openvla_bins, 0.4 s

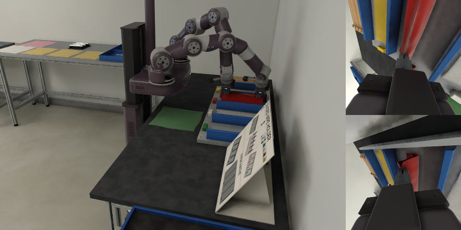R 501 -117 1687, 15 45 88, -21 88 -42, 2. L 322 -140 1731, 16 47 87, -21 88 -43, 2. Base. Camera 1567, 0 -90 -44

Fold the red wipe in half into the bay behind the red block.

130 119 131 130 129 129 3 130 119 131 129 128 128 3 128 128 128
